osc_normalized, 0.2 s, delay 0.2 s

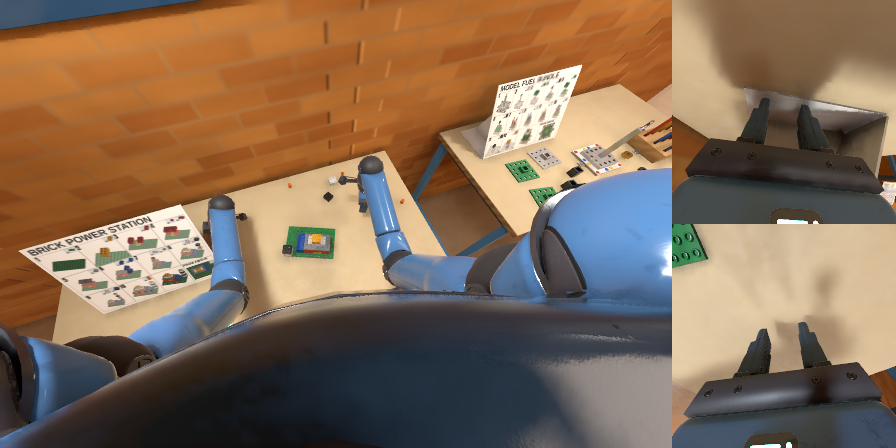R 517 -219 806, 0 0 -100, 96 -28 0, 40. L 513 382 760, -8 51 -86, -99 -16 0, 41. Base. Camera 89 -14 1582, 43 -9 -90, -22 -98 0

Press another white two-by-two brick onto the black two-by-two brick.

[0.000, 0.000, 0.000, 0.000, 0.000, 0.000, 0.14, 0.030, -0.181, -0.001, 0.006, 0.008, -0.011, 0.14, 0.000, 0.000, 0.000]
